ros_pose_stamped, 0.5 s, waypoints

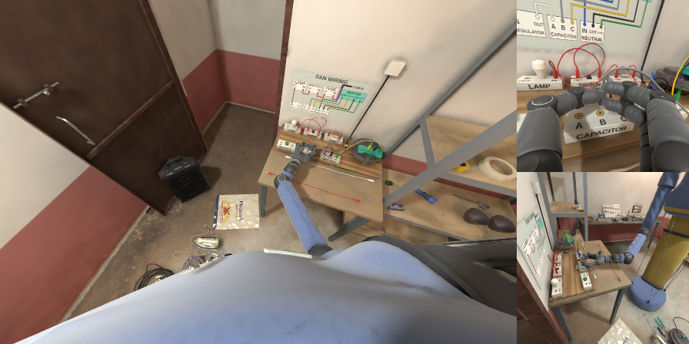R 848 -406 872, 76 -65 -9, -65 -76 4, 3, tips 0 -15 159, 15 10 160, -15 12 161. Base. Camera 125 -10 1734, 53 -4 -84, -8 -100 0
pose: {position: {x: 0.8476, y: -0.4064, z: 0.8722}, orientation: {x: 0.696, y: -0.242, z: 0.630, w: 0.245}}
gripper: {position: 0.0034}
thumb: {thumb_x: 0.0000, thumb_y: -0.0147, thumb_z: 0.1586}
index: {index_x: 0.0152, index_y: 0.0104, index_z: 0.1598}
middle: {middle_x: -0.0152, middle_y: 0.0121, middle_z: 0.1606}
base: {forward: 0.0000, left: 0.0000, turn_left: 0.000}

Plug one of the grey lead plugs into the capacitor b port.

pose: {position: {x: 0.8492, y: -0.4095, z: 0.8713}, orientation: {x: 0.699, y: -0.244, z: 0.625, w: 0.246}}
gripper: {position: 0.0000}
thumb: {thumb_x: 0.0000, thumb_y: -0.0073, thumb_z: 0.1544}
index: {index_x: 0.0152, index_y: 0.0054, index_z: 0.1568}
middle: {middle_x: -0.0152, middle_y: 0.0057, middle_z: 0.1573}
base: {forward: 0.0001, left: 0.0001, turn_left: 0.000}
